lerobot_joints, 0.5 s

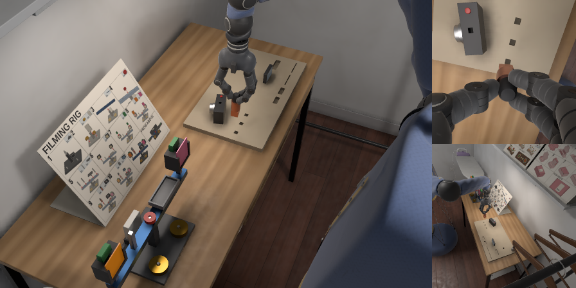R joints 113 49 -119 116 -74 8 -50, 681 -307 184, 1 0 -100, -91 -42 -1, 9, tips 0 -16 176, 15 14 178, -15 17 178. Torso joints 714. Base. Camera 21 590 1156, 43 -52 -73, -77 -64 0
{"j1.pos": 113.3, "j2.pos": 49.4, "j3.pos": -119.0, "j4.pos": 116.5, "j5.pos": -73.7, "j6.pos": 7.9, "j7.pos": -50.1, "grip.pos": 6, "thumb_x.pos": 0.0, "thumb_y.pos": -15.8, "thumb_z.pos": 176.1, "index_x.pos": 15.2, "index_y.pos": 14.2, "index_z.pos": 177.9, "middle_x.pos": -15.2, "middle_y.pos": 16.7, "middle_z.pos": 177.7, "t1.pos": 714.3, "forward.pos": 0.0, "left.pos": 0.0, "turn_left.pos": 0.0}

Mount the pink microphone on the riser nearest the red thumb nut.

{"j1.pos": 116.2, "j2.pos": 40.7, "j3.pos": -118.0, "j4.pos": 124.5, "j5.pos": -70.3, "j6.pos": 10.2, "j7.pos": -31.9, "grip.pos": 0, "thumb_x.pos": 0.0, "thumb_y.pos": -2.9, "thumb_z.pos": 170.8, "index_x.pos": 15.2, "index_y.pos": 4.0, "index_z.pos": 173.9, "middle_x.pos": -15.2, "middle_y.pos": 7.3, "middle_z.pos": 174.0, "t1.pos": 713.9, "forward.pos": -0.1, "left.pos": 0.1, "turn_left.pos": 0.0}
